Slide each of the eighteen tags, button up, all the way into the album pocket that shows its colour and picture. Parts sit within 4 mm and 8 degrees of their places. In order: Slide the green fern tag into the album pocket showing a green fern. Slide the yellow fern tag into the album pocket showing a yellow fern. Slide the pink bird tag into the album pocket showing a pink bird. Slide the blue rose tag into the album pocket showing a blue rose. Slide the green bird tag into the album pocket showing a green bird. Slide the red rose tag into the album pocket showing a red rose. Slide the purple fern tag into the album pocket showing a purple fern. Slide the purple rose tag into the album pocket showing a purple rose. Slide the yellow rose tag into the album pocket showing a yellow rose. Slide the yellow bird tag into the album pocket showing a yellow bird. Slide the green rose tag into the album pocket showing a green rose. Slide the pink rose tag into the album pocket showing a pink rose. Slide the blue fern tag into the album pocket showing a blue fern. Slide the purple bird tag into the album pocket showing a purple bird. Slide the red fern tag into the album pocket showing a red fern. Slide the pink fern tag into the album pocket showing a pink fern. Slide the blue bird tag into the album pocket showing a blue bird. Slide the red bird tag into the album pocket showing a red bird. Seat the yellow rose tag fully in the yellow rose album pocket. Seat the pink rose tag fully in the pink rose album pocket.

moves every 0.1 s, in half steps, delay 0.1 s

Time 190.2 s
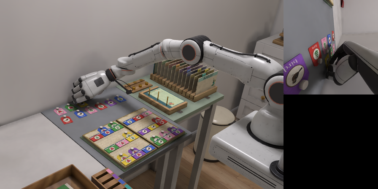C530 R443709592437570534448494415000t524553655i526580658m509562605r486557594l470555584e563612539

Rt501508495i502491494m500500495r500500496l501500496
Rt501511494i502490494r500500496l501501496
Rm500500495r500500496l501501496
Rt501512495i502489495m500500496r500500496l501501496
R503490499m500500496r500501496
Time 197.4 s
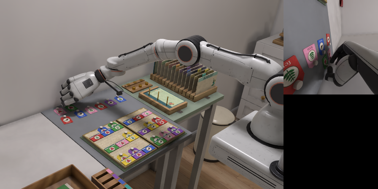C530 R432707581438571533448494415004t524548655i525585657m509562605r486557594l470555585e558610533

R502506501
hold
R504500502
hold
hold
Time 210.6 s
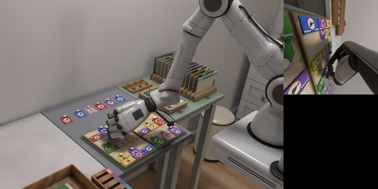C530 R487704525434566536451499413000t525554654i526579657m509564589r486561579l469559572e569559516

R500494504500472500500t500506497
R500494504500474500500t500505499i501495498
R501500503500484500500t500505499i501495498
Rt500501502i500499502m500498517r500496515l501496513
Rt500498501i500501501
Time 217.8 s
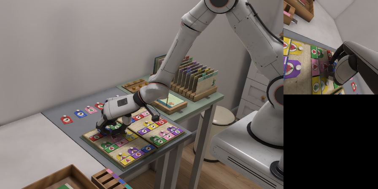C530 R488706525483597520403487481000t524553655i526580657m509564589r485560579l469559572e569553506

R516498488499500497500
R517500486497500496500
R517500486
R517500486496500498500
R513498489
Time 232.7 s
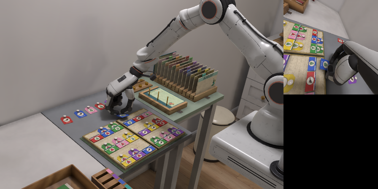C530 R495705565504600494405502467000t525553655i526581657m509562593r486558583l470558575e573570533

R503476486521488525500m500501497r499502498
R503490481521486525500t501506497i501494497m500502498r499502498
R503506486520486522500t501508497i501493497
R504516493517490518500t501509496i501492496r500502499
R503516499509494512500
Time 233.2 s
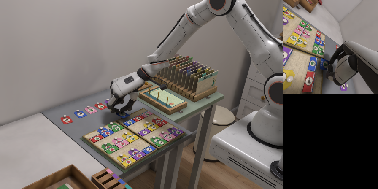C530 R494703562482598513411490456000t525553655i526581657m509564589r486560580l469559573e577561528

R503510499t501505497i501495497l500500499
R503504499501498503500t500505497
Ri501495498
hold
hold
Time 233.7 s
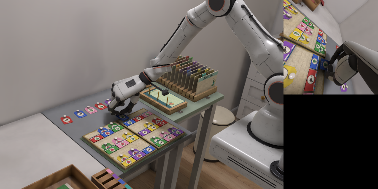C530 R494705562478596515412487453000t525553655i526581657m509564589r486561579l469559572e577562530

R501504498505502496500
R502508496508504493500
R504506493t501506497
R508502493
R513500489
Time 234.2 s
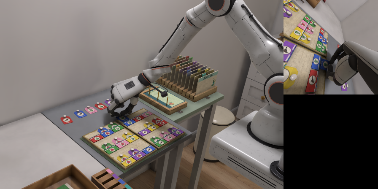C530 R494706562481596519411492455000t524553655i526581657m509564589r486561579l469559572e576561528

R515500485498500499500
R515498485497500496500
R517498486497500496500
R517500486497500496500
R513500489
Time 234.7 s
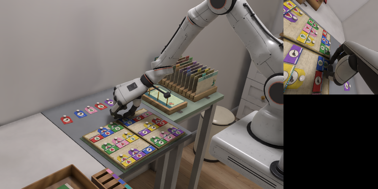C530 R498707558483597518411493455000t525553655i526581657m509564589r486561579l469559572e577560527

R508500493498500499500
R505498496498500499500
R504498497
hold
hold
hold
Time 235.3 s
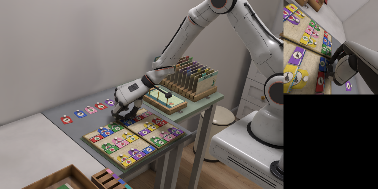C530 R500707557484597517411493455000t525553655i526581657m509564589r486561579l469559572e578559527

Rt500503499i500497499
R503496499t499500500i500499500
Rt500499500i500501500
R502494501t500498500i500502500
R500488504t501497500i500503500
R496480511t500497500i499504500m500498507r500497504l501498505
R487476527498502499500m500499508r500498505l500498504
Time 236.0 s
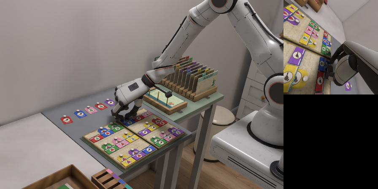C530 R500706557484597517411493455001t524551655i526582657m509564589r486561579l469559572e578558526

R478476545497506501500i500501500m500500508r500497509l501498508
R469484565497508501500t500499500m500500504r500500506l501499504
R463490580497510501500m499500503r500500505
R460496585497510501500m499500503r500500503l500500502
R459496584498510504500m500500503r500500503
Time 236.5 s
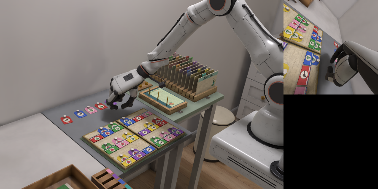C530 R493701571485598515409492460003t524549655i525585657m509562599r486559589l469556580e578563530

R459498584498510504500m500500503r500500503l500500502
R461502584499510502500m500500503r500499502l501500502
R466512575499510502500m500500503l501500502
R471522562501510503500m500500503r500499501l501500502
R480530541l500499502
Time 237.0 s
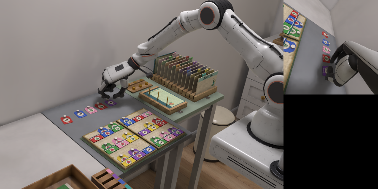C530 R481703594486598513406491469004t524549655i526585657m509562603r486557593l470556583e574579539

R489530521501504503500
R496524507501502503500
R501514503
R502506501
hold
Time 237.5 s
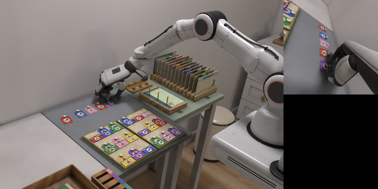C530 R478710600486598513405490472004t524549655i526585657m509562605r486557594l469555585e572589542

hold
hold
Rt500503500i500496499
R501498498t500505500i500494500
hold
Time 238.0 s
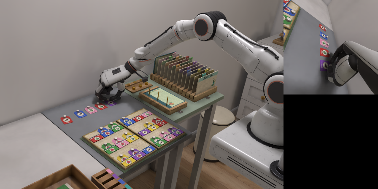C530 R478710600485598514405490472001t524550655i526583657m509562605r486557594l469555585e572589542

R501498498t500504500i501495500
Rt500499500i500498499
Rt501503498i501495497m500500498r500500498l501501498
Rt501508495i502491494m500499495r500500496l501501496
Rt501512494i502489494r500500496
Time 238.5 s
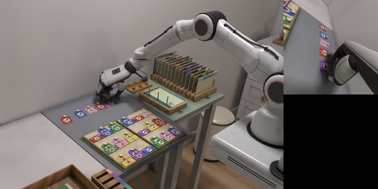C530 R478710600485598514405490472000t524552655i526580657m509562604r486557593l470556584e572589542

R503496499m500500495r500500496l501501496
R501490498t502512494i502488494m500500495r500500496l501501496
R502480496t502509496i502491496r499500496
R508468489t501506497i501494497m500500496r499501496l500501497
R516460479502500501500m500500496r500501496l500501497
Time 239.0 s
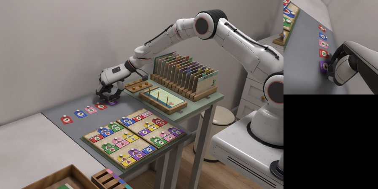C530 R478708599485598514405490472000t524552655i526579657m509561596r486557586l470557577e572587542

R527460458m500500496r500501496l500501497
R538468439501498503500t501508496i501493496m500501496r500501497l500501497
R546480423501498503500t502509496i502492496r499501497
R551492414502498501500t502510495i502490495m500502498r499502498l500501498
R553498411502500501500t502511494i502489494
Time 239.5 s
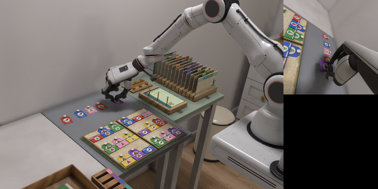C530 R487700585483597516405488471000t524552655i526579657m509562590r486558581l469559573e577569536

R552498412502500501500t502513494i502488494m500501499r500502499
R555500411502498501500r500502499
R555500411
R554502413499498502500
R551504414499498502500
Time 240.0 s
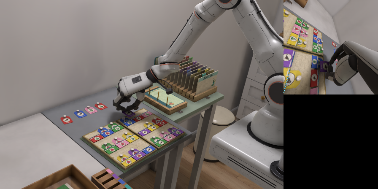C530 R502699561481596518405487471000t525552655i526579658m509564589r486561579l469560572e582554526

R543512430
R531518446500500500500
R519520469
R510518485
R505512496
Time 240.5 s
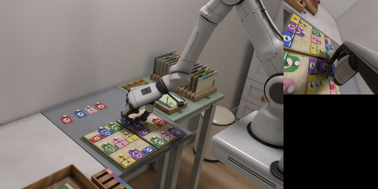C530 R511704546480596519405487470000t525552655i526579658m509564589r486561579l469560572e583550521

hold
hold
hold
R501502498500506500500
R501506498499512497500
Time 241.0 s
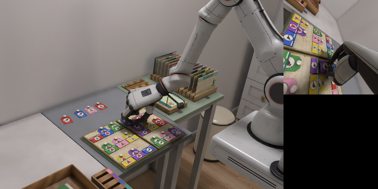C530 R511705546481596519405487471000t525552655i526579658m509564589r486561579l469560572e582551522

R505506496499510497500
R508502493
R513500489
R516498488499500497500
R517500486
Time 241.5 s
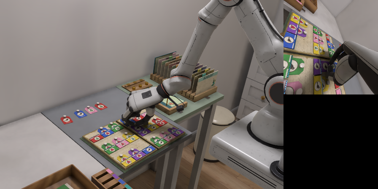C530 R513706544483597519404488476000t525552655i526579658m509564589r486561579l469560572e581551521

R516500484496500498500
R515500485496500498500
R512498491497500496500
R508498493
R506498494
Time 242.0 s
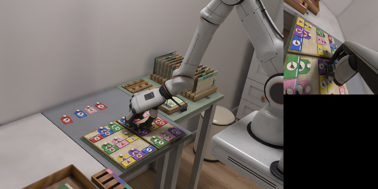C530 R516707541486598517403490477000t525552655i526579658m509564589r486561579l469560572e582550520

hold
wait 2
Rt501507497i501494497
R503496499t501500500i500499500
Rt500499500i500501500
R502494501t500498500i500502500
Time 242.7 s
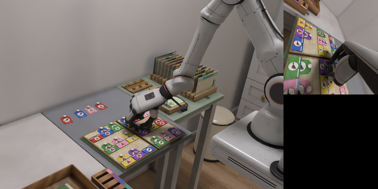C530 R516706541486598517403490477000t525552655i526579658m509564589r486561579l469560572e583549519

R498488504t500497500i500503500
R493480510t500496500i499505500m500499507r500499502l500499502
R480478521498498499500t500498499i499504499m500497510r500497509l501497508
R465480535m500498511r500498506l501498505
R449484552m500500508r500499504l501498508
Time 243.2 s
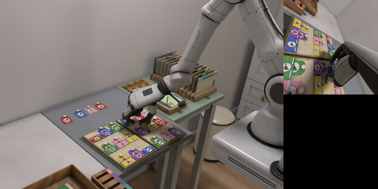C530 R513703544486598516403490476004t525548655i525585657m509561597r486558585l469557577e584548518

R442490562500498500500r500498505l501499506
R437494566499498502500m500500503r500497505
R433496568499498502500m499500503r500498504
R434498567r500500503l500500501
R435496565501498503500r500501502
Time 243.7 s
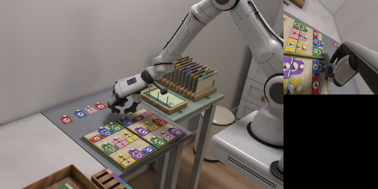C530 R497701559486598515404491474004t525548654i525585657m509561604r486556591l470556584e579555524

R435496565501498503500
R436496568r500501501
R436498568501498503500
R437502566501498503500
R444512556499498502500
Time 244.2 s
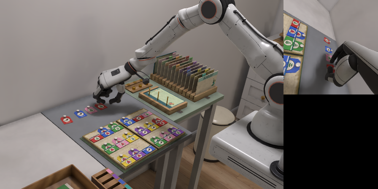C530 R479701578486598514404490473004t525548654i525586657m508561605r486557594l469556584e572569531

R452522547
R467530532
R482530516503500504500
R494524506
R500514500
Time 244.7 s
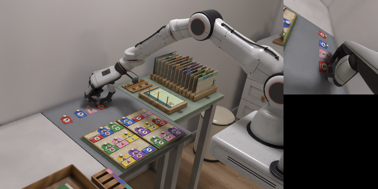C530 R467708589486598513405490471004t525548654i525586657m508561605r486557594l469556584e567587537

R501506498
R501500498
hold
hold
Rt500505500i501495500
hold
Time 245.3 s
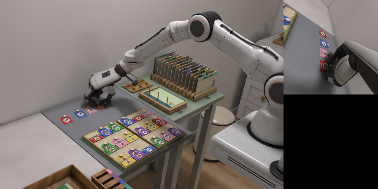C530 R467710589485598514405490472004t525548654i525586657m508561605r486557594l469556584e567588537

Ri501495499
Rt500503500i501494499
hold
Rt500500499i500498499
R503500499t500505496i500494496m500500496r500501497l501500497
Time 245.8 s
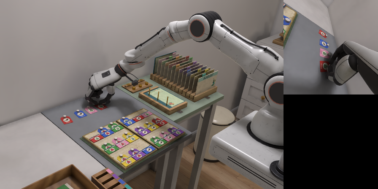C530 R467710589485598514405490472000t525552655i527580658m508561605r486557594l469556584e567588537

Rt501510494i501491494r500500496l501501496
R503494499t502511495i502490494m501500495r500500496
R503486499t502513495i502489494m501500495r500500496l501501496
R502474492r500500496
R501464482m500500496r500500496l500501497
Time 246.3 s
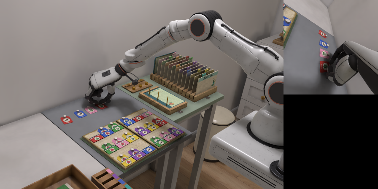C530 R467708589485598514405490472000t524552655i526580656m509562599r486557588l470557579e567587537

R499460465502500501500m500500496r499501496l500501497
R497464444
R494472424502500501500t501513493m500500496r500501496l500501497
R493484408501500503500m500500496r500501496l500501497
R495494404501500503500
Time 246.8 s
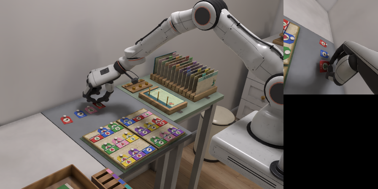C530 R466700575484597515405489472000t524552655i526580656m510562593r486558582l469559575e567575530

R495498404504500502500t502513493m500502498r499502498l500501498
R493498400
R494498401501498503500
R493498403501498503500
R493500403501500503500
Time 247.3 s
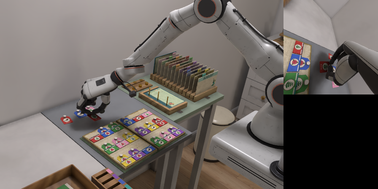C530 R464700548482597518405487471000t524552655i526580656m510564590r485560580l469560572e565564517

R495506413
R498514433
R499518456501498503500
R502520476
R501514489
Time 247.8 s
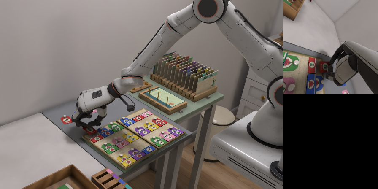C530 R462703530481596519405487471000t524552655i526580656m510564590r485560580l469560572e562562508

hold
hold
hold
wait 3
R504498502
hold
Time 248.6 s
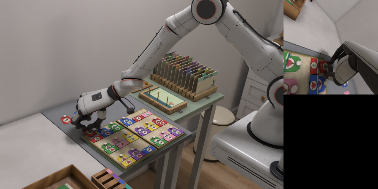C530 R462705529480596518405486471000t524552655i526580656m510564590r485560580l469560572e561563507

hold
hold
R500500496502510488500
R498502495505516478500
R497500496505512482500
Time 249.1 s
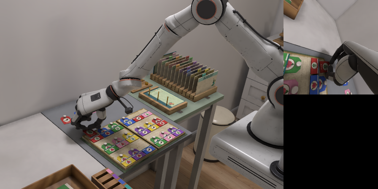C530 R462705529487597520404492475000t524552655i526580656m510564590r485560580l469560572e561563506

R503500499t502513492i502490495m500500499r500502499
R506500497
R508500493
R512500491
R516498488498500499500
